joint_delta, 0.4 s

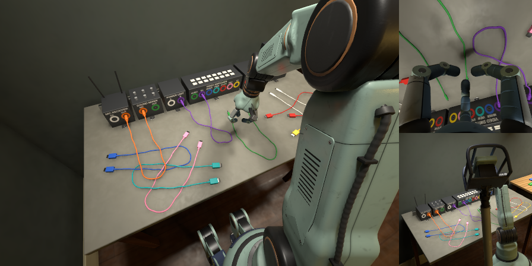R joints 24 12 108 13 47 -72, 409 -165 76, 8 6 -100, 77 63 10, 23, tips 0 -20 132, 17 10 132, -17 10 132. Torso joints 166. Base. Camera 49 180 589, 56 -25 -79, -40 -91 0

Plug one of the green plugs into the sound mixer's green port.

R503492499523437822501t500500500i499500500m500500500
